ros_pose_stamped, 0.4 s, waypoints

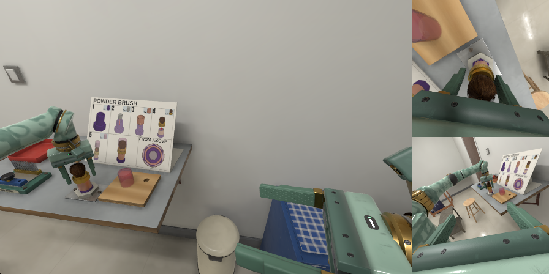R 343 13 1141, 12 97 -21, 98 -15 -14, 110. L 484 601 927, -1 1 -100, -84 54 1, 62. Base. Camera 177 30 1341, 83 29 -48, 33 -94 0
right_pose: {position: {x: 0.3425, y: 0.0131, z: 1.1407}, orientation: {x: -0.619, y: -0.473, z: -0.439, w: 0.448}}
right_gripper: {position: 0.1100}
left_pose: {position: {x: 0.4837, y: 0.6011, z: 0.9268}, orientation: {x: 0.482, y: -0.876, z: -0.007, w: 0.001}}
left_gripper: {position: 0.0624}
base: {forward: 0.0000, left: 0.0000, turn_left: 0.000}

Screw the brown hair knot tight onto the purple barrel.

right_pose: {position: {x: 0.3423, y: 0.0132, z: 1.1406}, orientation: {x: -0.619, y: -0.473, z: -0.439, w: 0.448}}
left_pose: {position: {x: 0.4836, y: 0.6013, z: 0.9268}, orientation: {x: 0.776, y: -0.630, z: -0.007, w: 0.000}}
base: {forward: 0.0001, left: -0.0001, turn_left: 0.000}
